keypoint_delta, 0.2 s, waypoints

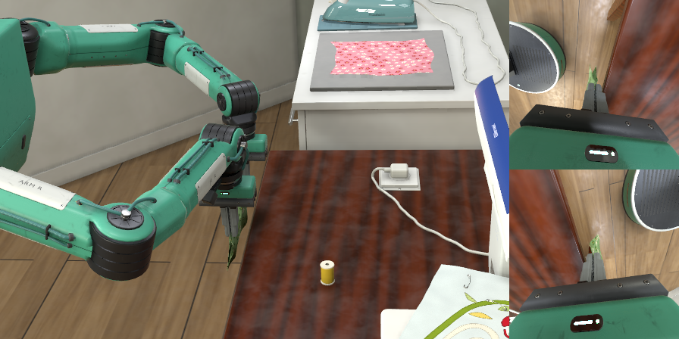R -109 913 1490, 1 100 9, -99 -1 15, 2. L -87 908 1655, -2 100 -9, 99 1 -13, 2. Camera 949, -3 46 89, 100 7 0

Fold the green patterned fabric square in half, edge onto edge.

R522504496495501498505500501 L545503490491501500501501503
